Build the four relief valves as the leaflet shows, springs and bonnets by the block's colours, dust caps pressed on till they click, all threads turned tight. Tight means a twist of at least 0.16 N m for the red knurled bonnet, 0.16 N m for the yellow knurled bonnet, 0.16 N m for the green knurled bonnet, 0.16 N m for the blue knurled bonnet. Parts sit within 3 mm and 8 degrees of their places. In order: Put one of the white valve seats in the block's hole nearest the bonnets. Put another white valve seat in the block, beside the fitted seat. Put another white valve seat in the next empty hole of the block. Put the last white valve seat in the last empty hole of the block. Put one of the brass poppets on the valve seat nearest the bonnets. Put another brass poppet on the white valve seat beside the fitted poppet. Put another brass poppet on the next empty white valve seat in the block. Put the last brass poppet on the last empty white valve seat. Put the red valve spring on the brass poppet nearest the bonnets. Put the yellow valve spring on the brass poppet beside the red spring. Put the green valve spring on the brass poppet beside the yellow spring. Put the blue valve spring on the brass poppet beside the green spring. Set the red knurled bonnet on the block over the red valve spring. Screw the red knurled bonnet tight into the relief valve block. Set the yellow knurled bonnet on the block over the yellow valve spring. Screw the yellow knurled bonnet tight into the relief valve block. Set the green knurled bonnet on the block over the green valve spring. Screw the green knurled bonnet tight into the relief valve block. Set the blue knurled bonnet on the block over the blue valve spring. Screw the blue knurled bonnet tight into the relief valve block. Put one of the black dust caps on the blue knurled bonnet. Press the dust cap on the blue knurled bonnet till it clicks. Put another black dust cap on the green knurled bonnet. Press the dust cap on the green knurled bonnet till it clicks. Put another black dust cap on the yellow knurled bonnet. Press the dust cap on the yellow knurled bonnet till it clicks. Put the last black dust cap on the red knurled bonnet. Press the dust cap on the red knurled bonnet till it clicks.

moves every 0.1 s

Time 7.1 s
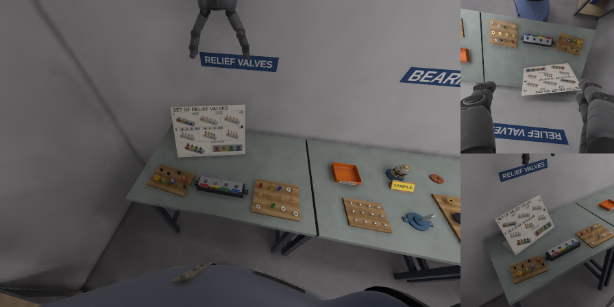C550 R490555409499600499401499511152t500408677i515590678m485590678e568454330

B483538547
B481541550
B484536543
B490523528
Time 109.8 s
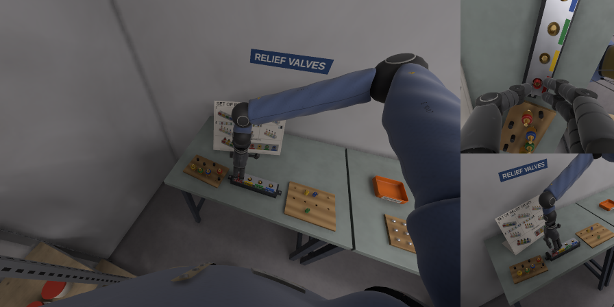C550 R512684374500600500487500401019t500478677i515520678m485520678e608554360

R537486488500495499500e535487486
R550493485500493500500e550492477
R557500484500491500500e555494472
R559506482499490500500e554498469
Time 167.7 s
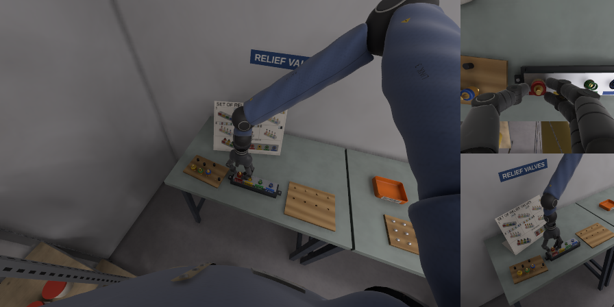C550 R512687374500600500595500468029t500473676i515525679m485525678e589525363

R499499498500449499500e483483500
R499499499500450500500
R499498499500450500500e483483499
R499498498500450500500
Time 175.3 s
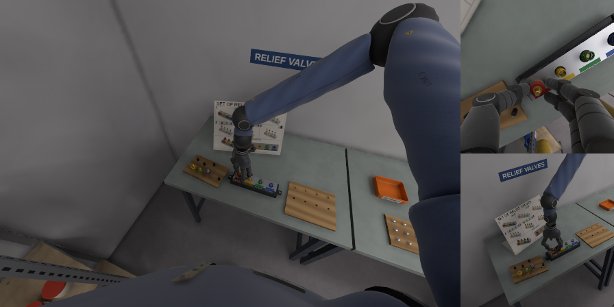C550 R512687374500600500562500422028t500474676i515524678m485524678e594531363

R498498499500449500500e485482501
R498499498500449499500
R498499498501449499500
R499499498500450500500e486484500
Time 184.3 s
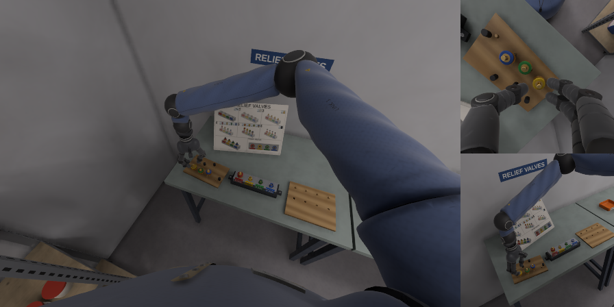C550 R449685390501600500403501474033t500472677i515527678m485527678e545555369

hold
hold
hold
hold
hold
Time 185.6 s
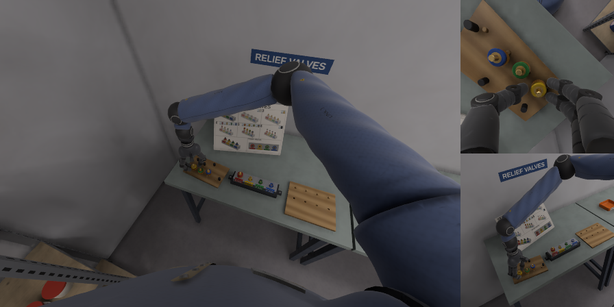C550 R448694391500600500403500474033t500472677i515527678m485527678e544562368

hold
Rt500505500i500496500m500497501
Rt500506500i500495500m500496501
Rt500506500i500495500m500495500
Rt500506500i500495500m500494500
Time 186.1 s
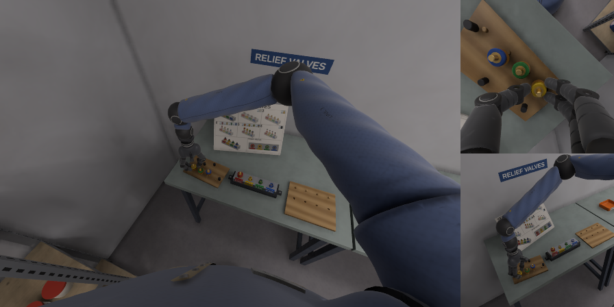C550 R448694391500600500403500474023t500477677i515523678m485524678e544562368

Rt500501500i500495500m500494500
Rt500502499i500499499m500499499
Rt500506498i500497499m500497498
Rt500510496i500495498m500495497
R499497499t500512496i500493498m500492498
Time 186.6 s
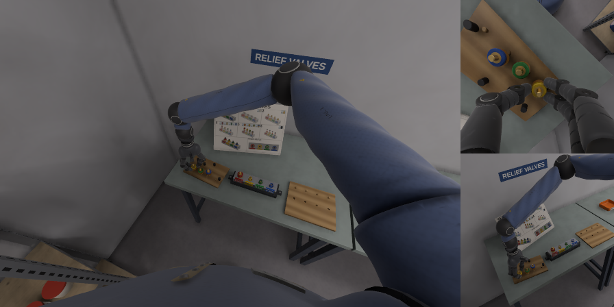C550 R448694391500600500403500474020t500479677i515521678m485522678e544562368

R500490499t500510496
R501480499i500492498m500492498
R508468497500497500500m500491497
R516461494500491500500i500492497e519469503
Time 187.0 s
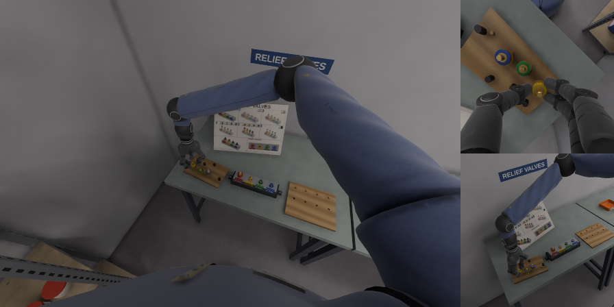C550 R450687390500600500404500473019t500480676i515521678m485522678e547557369

R526466491500477499500e523463502
R532476488499462498500
R535487487498455497500
R534493488497455497500
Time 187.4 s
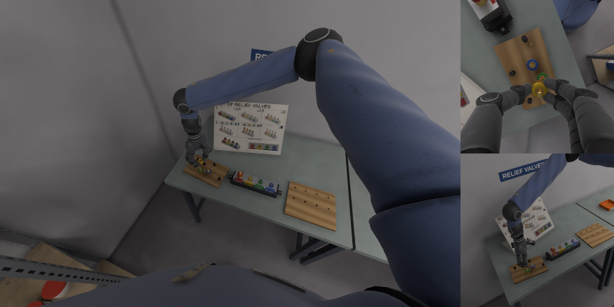C550 R462676386501600500427501431019t500480676i515521678m485522678e557542369

R533497489497455497500e512475498
R531498489498454496500e506472497
R530497489499454496500e502471496
R529498488499454496500
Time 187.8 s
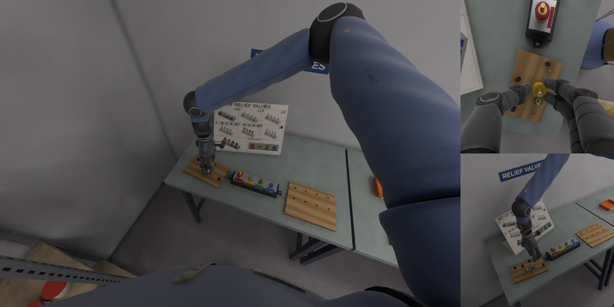C550 R476676381506600500487501401019t500480676i515521678m485522678e561530368

R528497489500455496500
R528498489501455496500
R528498489501455497500e506474494
R528498489501455497500e509475494
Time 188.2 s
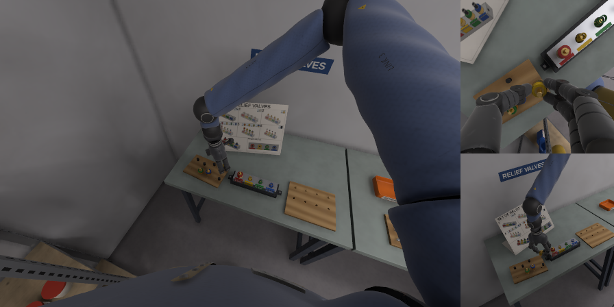C550 R489675378509599506552501414019t500480676i515521678m485522678e563518366

R528497489502454497500e513478494
R529498488502454497500e519481494
R530498488503455498500e523481492
R530498489503455499500e528482491
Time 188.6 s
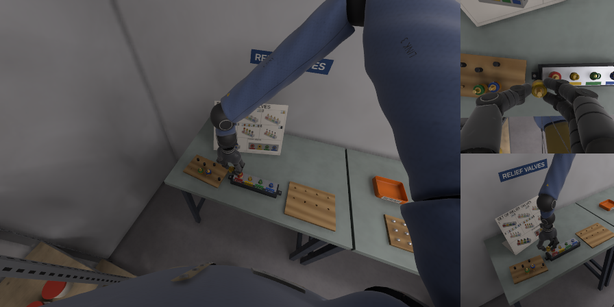C550 R502675373505599515594500466019t500480676i515521678m485522678e570509363

R529497490503457499500
R528498489503459499500
R527499489502462500500
R528499490502463500500e546495488
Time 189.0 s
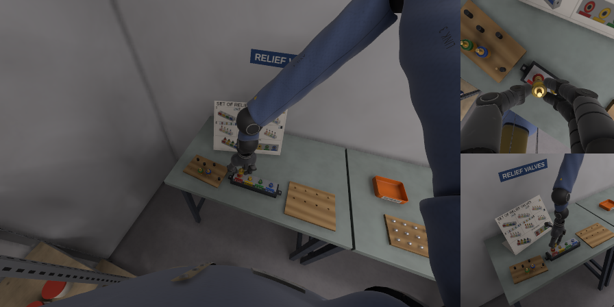C550 R514675370495598520597500526019t500480676i515521678m485522678e585504359

R529499491502463501500e546496486
R529501490502464501500
R529504490501466500500e549506485
R523507492500474499500e546517488
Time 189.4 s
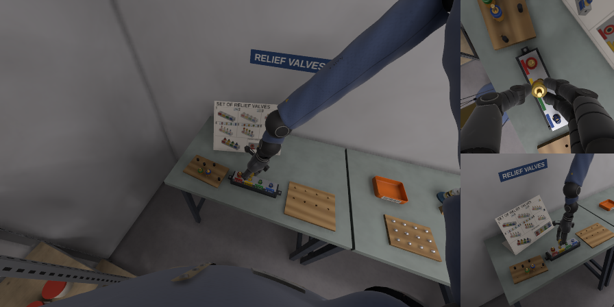C550 R526676366484597517571500571019t500480676i515521678m485522678e604503353

R514507495499484500500e541524491
R506506497499493500500e529523495
R502504499e519518497
Re511511498
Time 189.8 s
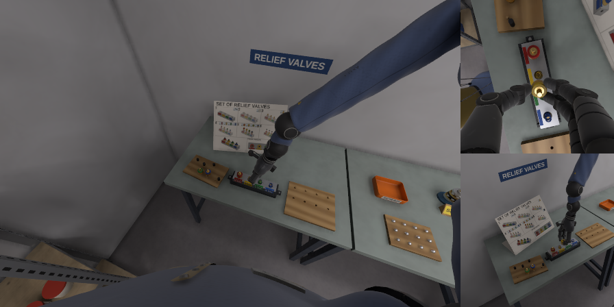C550 R530680364481597513559501581019t500480676i515521678m485522678e616511350

hold
hold
R499499499501499500500
hold
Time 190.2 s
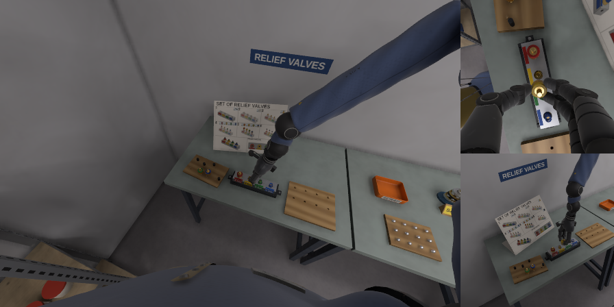C550 R531680364482597513559500581019t500480676i515521678m485522678e617512350

hold
hold
R497499500
R496500500e501506501
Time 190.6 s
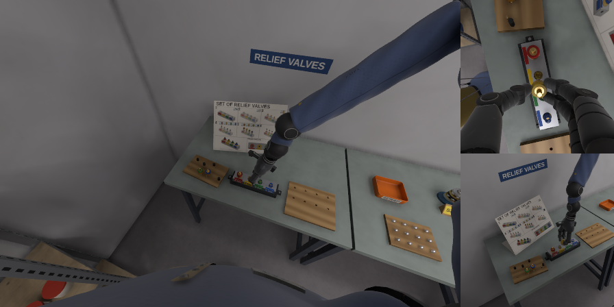C550 R530680365481597514559500581019t500480676i515521678m485522678e617512350

R495501501e504510501
R495502502e504512501
R495503502500501499500e504513502
R495502502e506514501
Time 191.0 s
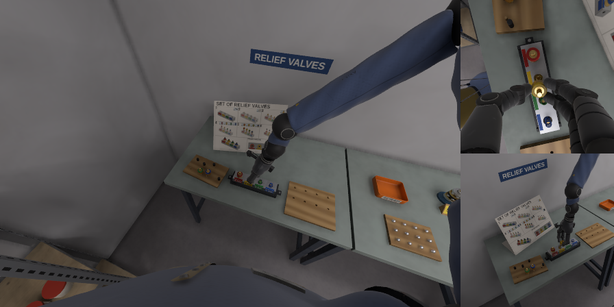C550 R528681366482597513559500581019t500480676i515521678m485522678e618516351

R495502501500500500500e508514500
R495501502e509514499
R495500502e508513499
R496500501e510514498
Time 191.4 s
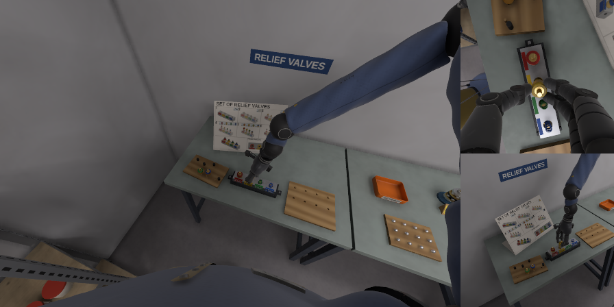C550 R527683367482597513559500581019t500480676i515521678m485522678e620521351

R496498502e509513498
R496498502e509513498
R496499501e509514498
Re510515497
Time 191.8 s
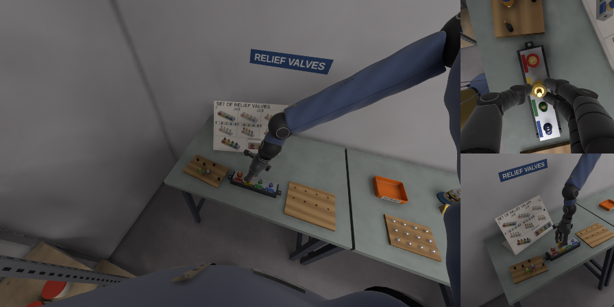C550 R526683368482597513559500581019t500480676i515521678m485522678e623526351

R498499500499500498500e504512500
R497500500497500495500e492508506
R496500501495500493500e483508510
R495500502494500491500e479507512
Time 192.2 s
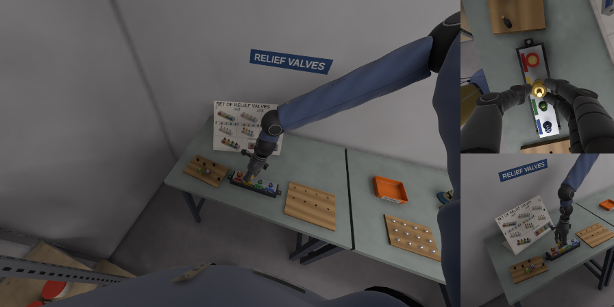C550 R525683368489599508559500581019t500480676i515521678m485522678e620530353

R495500502493500491500
R496502501494500491500
R497502500496500493500
R498503499
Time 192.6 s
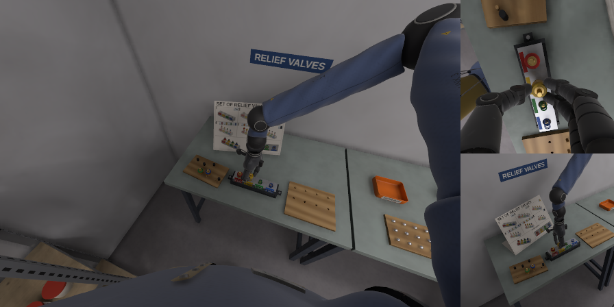C550 R525685368500600500559500581019t500480676i515521678m485522678e610530358

R499503499
R499503499
R499503499
R499503499
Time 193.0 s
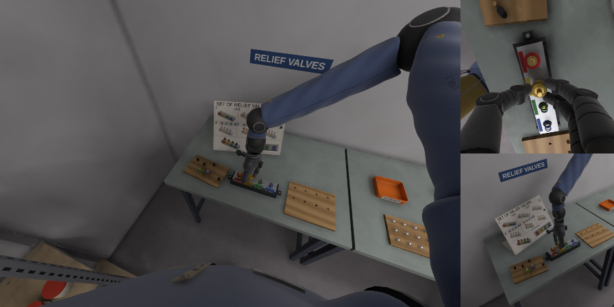C550 R524687368500600500559500581019t500479676i515520677m485521678e608532359

hold
R499498499
hold
R499499500
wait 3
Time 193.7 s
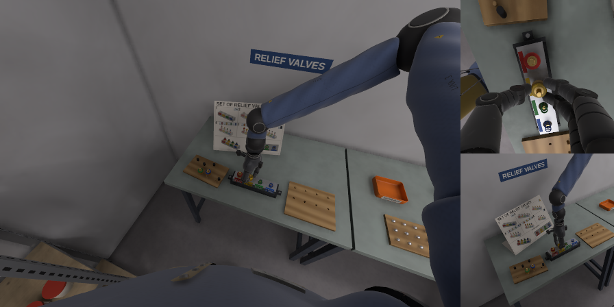C550 R525687369500600500559500581019t500479676i515520677m485521678e608532359

R500499500500512500500
R501499500500525500500
R501499500500537500500
R500499500500545500500
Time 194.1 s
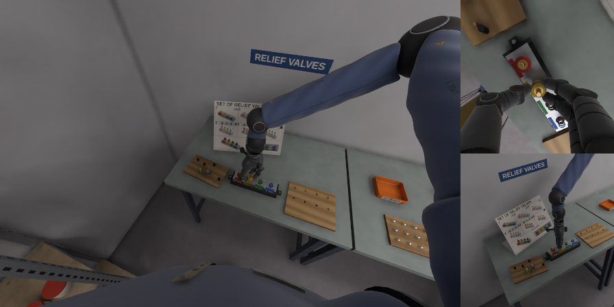C550 R525687369500600500586500551019t500479676i515520677m485521678e611535358

R500499500500549500500t500510497i500495499e511517497
R500499500500549500500
R500499500500549500500e509516497
R501499500500550500500
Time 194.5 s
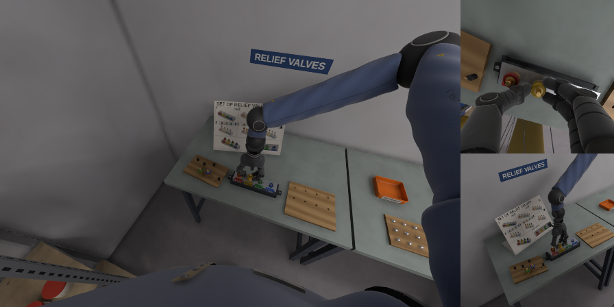C550 R525686369500600500598500482019t500478677i515519678m485521678e615541357

R501499499500550500500e508514497
R500499499500550500500
R500499499500549500500
R501499499500550500500
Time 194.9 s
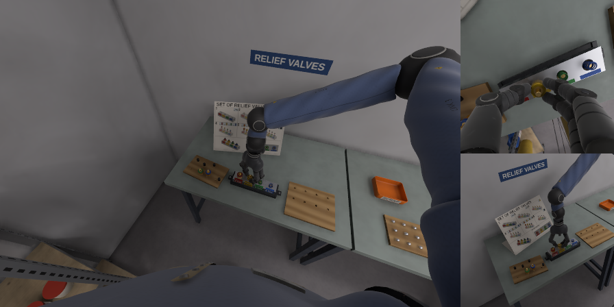C550 R525687369500600500561500421019t500478677i515519678m485520678e618548356

R501499499500549500500e508513497
R500499499500549500500
R500499499500549500500
R500499499500549500500
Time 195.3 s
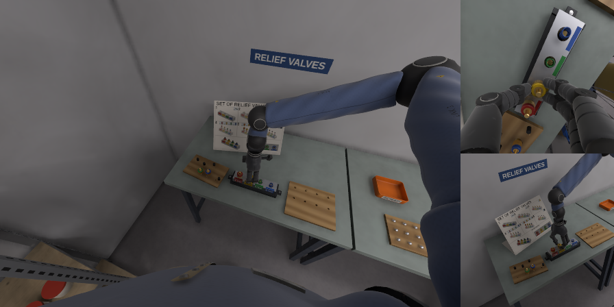C550 R525686370500600500493500400019t500478677i515520678m485521678e621553354

R500499499500549500500e504512497
R500499498500549500500
R500499498500549500500
R500499498500550500500
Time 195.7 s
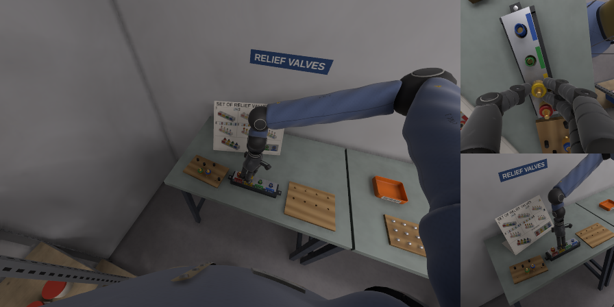C550 R526687369500600500428500431019t500479677i515520678m485521678e624559353

R499498499500549500500e504511497
R499499499500548500500
R499498499500549500500
R499498499500550500500e505511496
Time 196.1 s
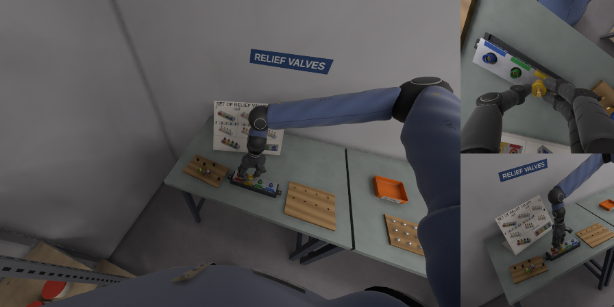C550 R526687369500600500400500496019t500479677i515520678m485521678e625564351

R499499499501549500500
R499498499501549500500
R499498500500549500500e503510497
R499499500500549500500
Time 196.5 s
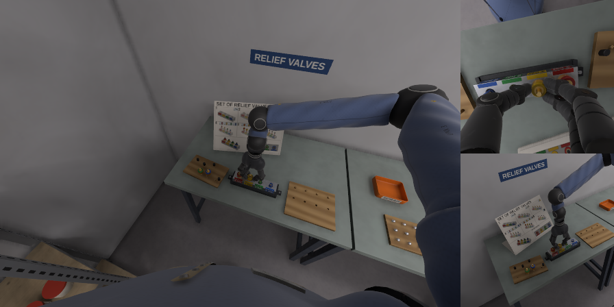C550 R525687369500600500423500563019t500479677i515520678m485521678e626569351

R499498500500549500500
R499498500500546500500e502500499
R499499500501539500500e495477506
R499498501501527500500e493468508
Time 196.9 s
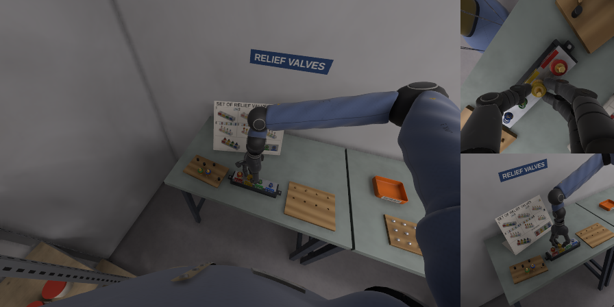C550 R525687368500600500474500596019t500479677i515520678m485521678e625567351

R500498501500513500500
R500498500500504500500
Ri500494498m500494498
hold
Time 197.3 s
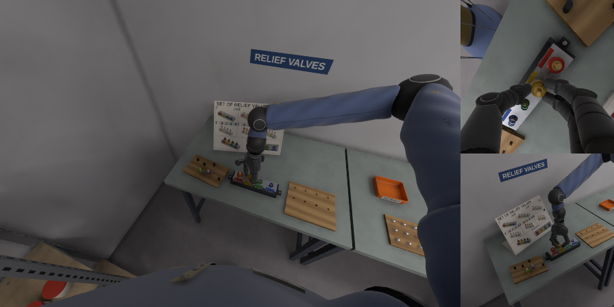C550 R525687368500600500481500598019t500479677i515520678m485521678e624563352

R499498499500500500500
hold
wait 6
R500498500500499500500t500508497i500495498m500495498
R500497501500497500500t500503499i500498499m500498499
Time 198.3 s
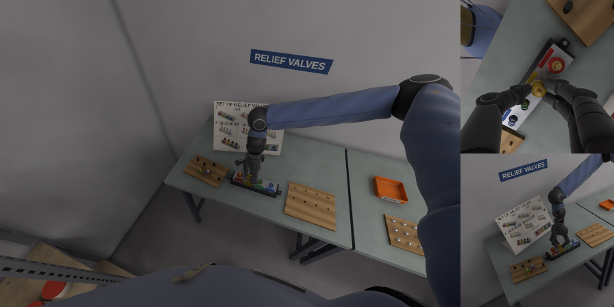C550 R525687368500600500480500598019t500479677i515520678m485521678e624563352

R500496501501488499500t500499500i500501500m500501500
R500494500501477499500t500498500i500502500m500502500
R500495500500465500500t500497500i500503500m500504500e499489501
R500498500500456500500i500503500e499489501
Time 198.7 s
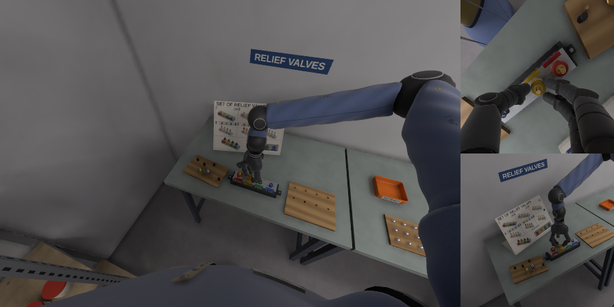C550 R525686369500600500451500587024t500476677i515523678m485523678e624560353

R499500499500452500500m500501500
R499499499500451499500e498490502
R499499499500452499500t500499499
R499499500500451499500m500500501
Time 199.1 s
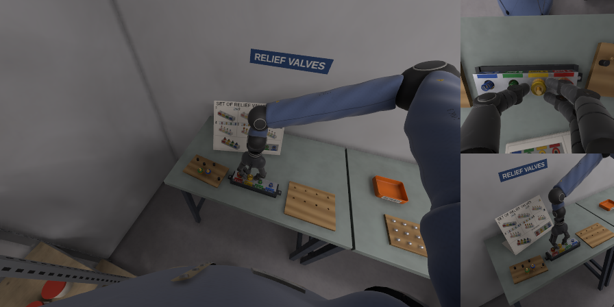C550 R526685369500600500406500534028t500474677i515525678m485524678e622555354

R499498500500451500500e497486503
R499499500500452500500m500501500
R499499500500452499500
R499500499500451499500e494488503
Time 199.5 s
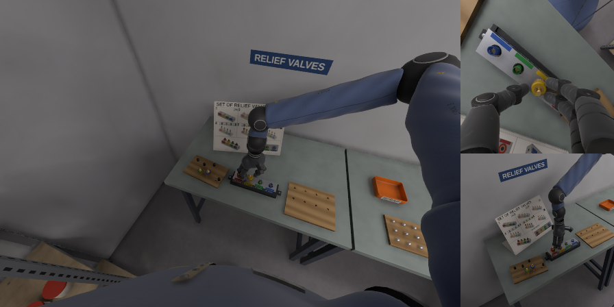C550 R526687369500600500407500464029t500473676i515525678m485524678e620551355

R498499500500451500500
R498500500500451500500
R499500500500452499500e493487503
R498500499500452499500
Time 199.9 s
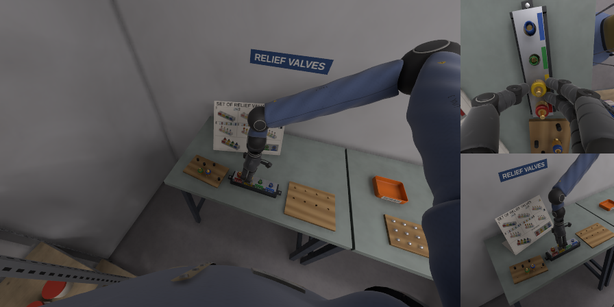C550 R525687369500600500455500411029t500473676i515525678m485525678e617544356

R497499499500451500500
R498499498500450500500e493487502
R499499499500449500500
R498497500500449500500e492484502
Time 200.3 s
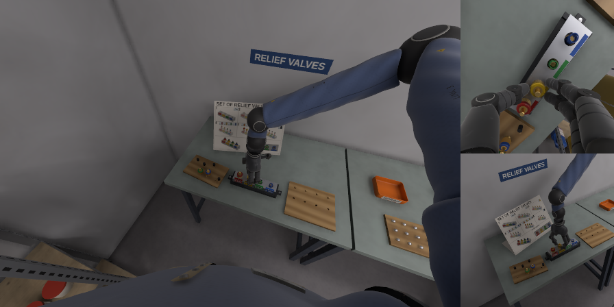C550 R525687369500600500526500404029t500473676i515525678m485525678e613538357

R498497499500449499500
R498496498500450499500e488483503
R498498498500450500500e489484502
R499498499500449500500
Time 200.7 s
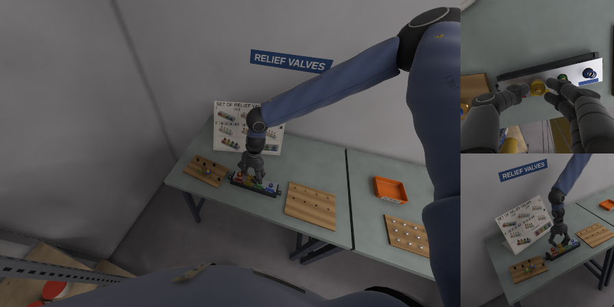C550 R525686369500600500585500447029t500473676i515525678m485525678e608531359

R499499498500449500500
R499499498500449500500e490486501
R499500499500450500500
R499500498500450500500
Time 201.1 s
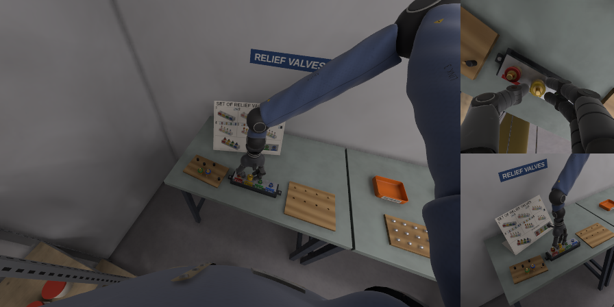C550 R525686369500600500598500520029t500473676i515525678m485525678e602524359

R499500498500450499500e486486502
R499500498500449499500
R499500499500455500500e501501500
R500499499500465500500e520520498
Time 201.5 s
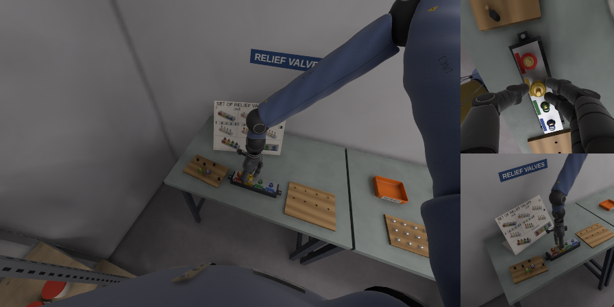C550 R525686369500600500561500579029t500473676i515525678m485525678e599520360

R501499499500479500500e523522497
R500499499500492500500
hold
hold
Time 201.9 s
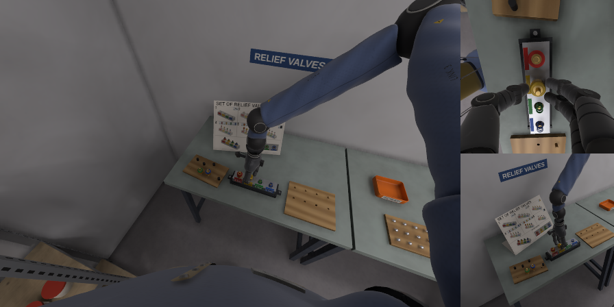C550 R525686368500600500545500590029t500473676i515525678m485525678e603525359

hold
Rt500502500i500497500m500498500e508507499
R500499499500501500500t500504500i500495500m500495500e510512499
R500499499500503500500t500504500i500495500e513514498
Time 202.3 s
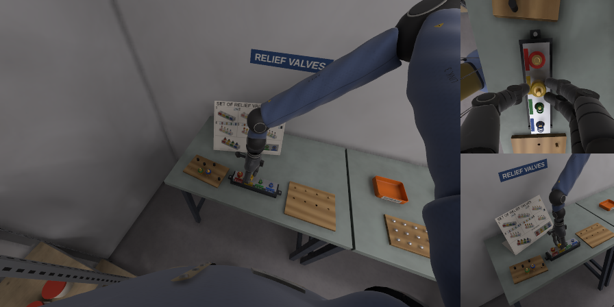C550 R525687369500600500545500589025t500475676i515523678m485523678e605527359

R499499499500506500500t500504500i500495500m500495500e511515498
R499499500500516500500t500499500i500500499m500499500
R499499500500528500500t500503499i500497499m500498499
R498500499500539500500t500507497i500495498m500496498
